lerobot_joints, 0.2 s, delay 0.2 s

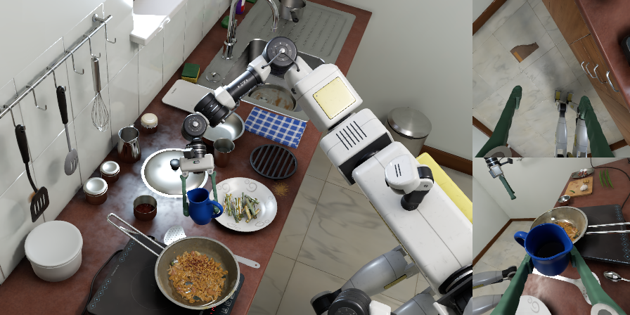R joints -1 126 18 100 6 49 -79, 628 -298 1028, 18 82 -54, 93 -32 -18, 71. L joints 169 31 -120 96 -84 38 146, 578 291 1032, -5 0 -100, 0 -100 0, 124. Torso joints 292. Camera 1079 616 2298, -36 -61 -71, -91 40 12
{"right_j1.pos": -0.9, "right_j2.pos": 126.1, "right_j3.pos": 17.5, "right_j4.pos": 100.2, "right_j5.pos": 6.2, "right_j6.pos": 48.6, "right_j7.pos": -79.1, "right_grip.pos": 58, "left_j1.pos": 169.4, "left_j2.pos": 31.3, "left_j3.pos": -120.0, "left_j4.pos": 96.0, "left_j5.pos": -83.7, "left_j6.pos": 37.6, "left_j7.pos": 146.4, "left_grip.pos": 100, "t1.pos": 291.7}

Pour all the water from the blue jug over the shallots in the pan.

{"right_j1.pos": -7.5, "right_j2.pos": 129.1, "right_j3.pos": 26.8, "right_j4.pos": 106.6, "right_j5.pos": 8.7, "right_j6.pos": 36.9, "right_j7.pos": -66.5, "right_grip.pos": 50, "left_j1.pos": 169.4, "left_j2.pos": 31.3, "left_j3.pos": -120.0, "left_j4.pos": 96.0, "left_j5.pos": -83.7, "left_j6.pos": 37.6, "left_j7.pos": 146.4, "left_grip.pos": 100, "t1.pos": 291.8}
